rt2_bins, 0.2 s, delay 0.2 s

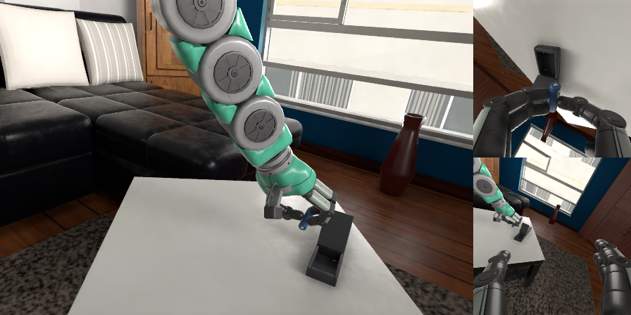R 671 -290 675, 81 52 -28, 58 -69 42, 126, tips 0 -75 146, 12 74 147, -12 74 147. L 855 72 471, 59 -9 -80, -39 84 -38, 8, tips 0 15 129, 12 -10 130, -12 -10 130. Camera 478 -234 763, 52 76 -38, 84 -53 9

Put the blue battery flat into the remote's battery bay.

0 128 128 128 128 128 128 0 128 128 128 128 128 128 128 128 128 129 125 127 128 126 128 255 128 128 128 128 128 128 128 128 128
